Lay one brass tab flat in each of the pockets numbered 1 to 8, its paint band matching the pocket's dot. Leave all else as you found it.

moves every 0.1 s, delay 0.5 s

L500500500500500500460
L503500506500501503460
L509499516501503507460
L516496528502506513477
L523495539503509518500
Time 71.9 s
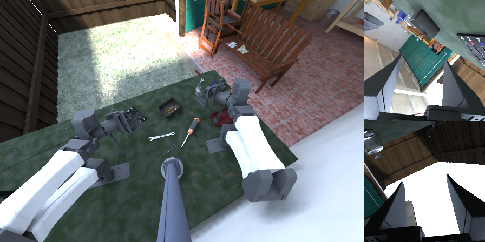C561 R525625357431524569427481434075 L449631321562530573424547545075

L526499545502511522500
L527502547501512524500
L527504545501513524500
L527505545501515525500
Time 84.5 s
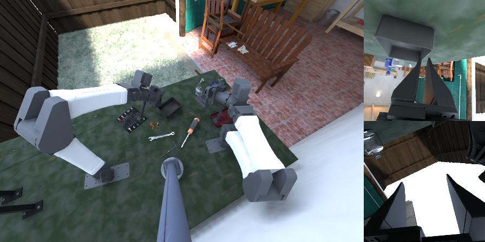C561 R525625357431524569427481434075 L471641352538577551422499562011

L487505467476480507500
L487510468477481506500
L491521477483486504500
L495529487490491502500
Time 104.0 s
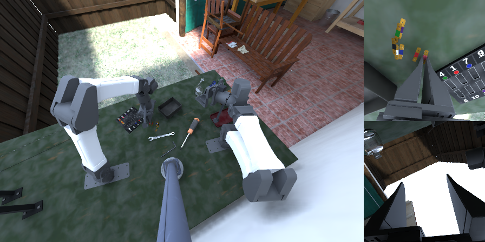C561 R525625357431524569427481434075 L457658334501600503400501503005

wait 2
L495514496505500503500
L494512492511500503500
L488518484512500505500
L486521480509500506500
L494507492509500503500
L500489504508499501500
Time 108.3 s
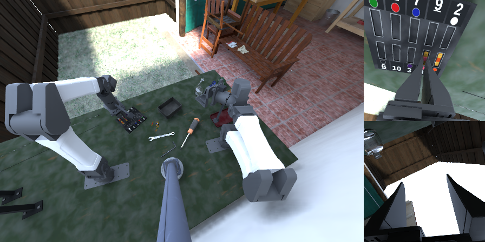C561 R525625357431524569427481434075 L419656339492599509433502426005

hold
L500500500
hold
hold
hold
L500500500500500500510
L499500500500500500507
L498500500
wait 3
L503486500501502500500
L509474501501506500500
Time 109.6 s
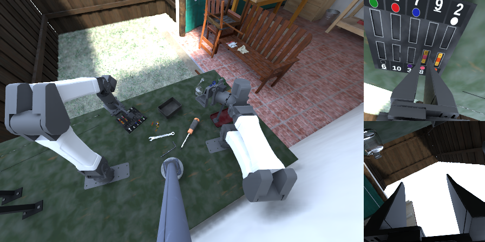C561 R525625357431524569427481434075 L419656339492599509433502426012

L522475500500515499500
L536485497498526499500
L545494493497532498500
L547498493497534499500
L546499494496533499500
L546499494496534499500
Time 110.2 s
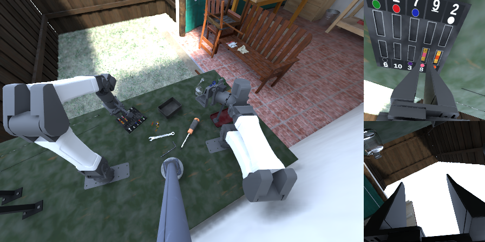C561 R525625357431524569427481434075 L421650339493599509429502429012

L546499493496534500500
L545501492497533500500
L541509493497529500500
L533517495498524500500
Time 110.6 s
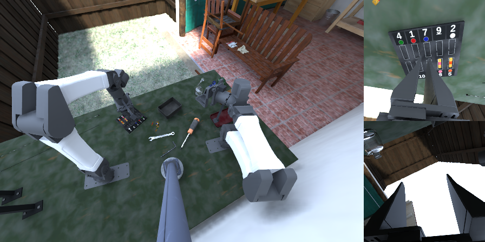C561 R525625357431524569427481434075 L437648337498600508407501463012

L519521496498514501500
L507519496
L502512497499502500500
L500507498
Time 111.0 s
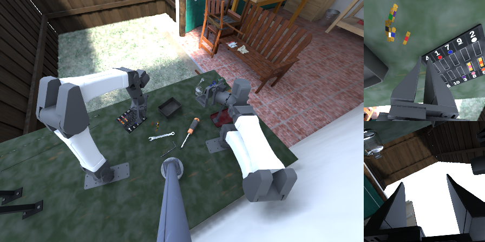C561 R525625357431524569427481434075 L454648335501600504400501505012

hold
hold
L498505500499500500500
L496507500499499500500
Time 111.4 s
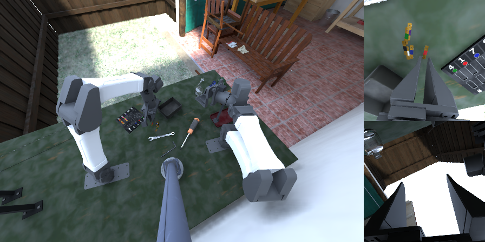C561 R525625357431524569427481434075 L461655333501600502402501521012

L497509500
L498510500
L498510500499500501500
L498512499
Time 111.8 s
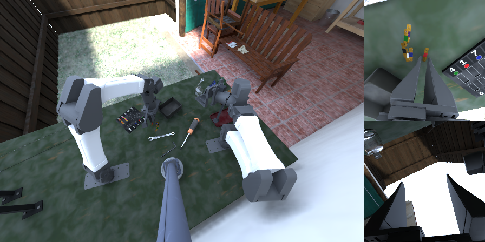C561 R525625357431524569427481434075 L461655333501600502402501521012

L497515499
L496517499499500502500
L497518499
hold
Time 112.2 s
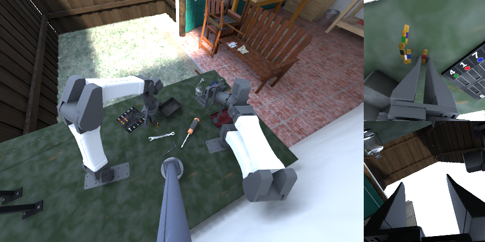C561 R525625357431524569427481434075 L460657334501600502402500521012

hold
L496518499499500502496
hold
L497518499498500502497
L497518499
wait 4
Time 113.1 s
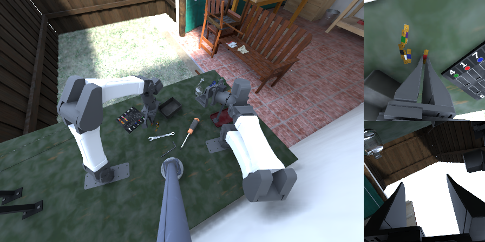C561 R525625357431524569427481434075 L460657334501600502402501521005

L497515496505500501500
L496513492511500500500
L489519483511500502500
L485523478508500504500
L492509491508500502500
L498492504506499499500
L496481507503496499500
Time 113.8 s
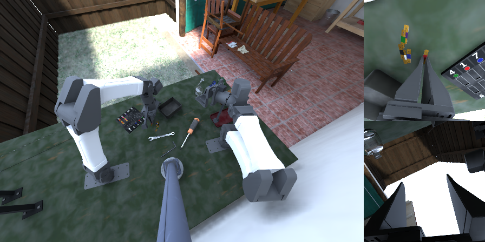C561 R525625357431524569427481434075 L460657333503599511402501521005

L493474506501491499500
L487475510500482499500
L481484513498475499500
L477492511497471499500
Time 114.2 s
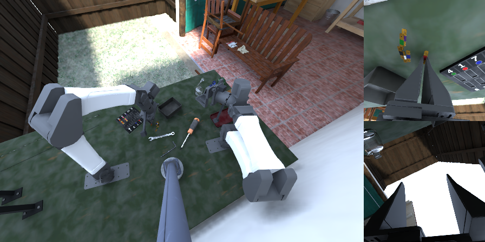C561 R525625357431524569427481434075 L460656334506596527402500520005

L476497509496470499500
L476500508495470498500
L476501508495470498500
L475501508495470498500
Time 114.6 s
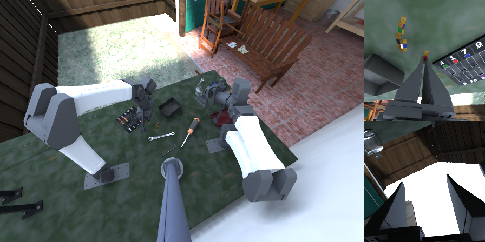C561 R525625357431524569427481434075 L455650335501597524400501500005

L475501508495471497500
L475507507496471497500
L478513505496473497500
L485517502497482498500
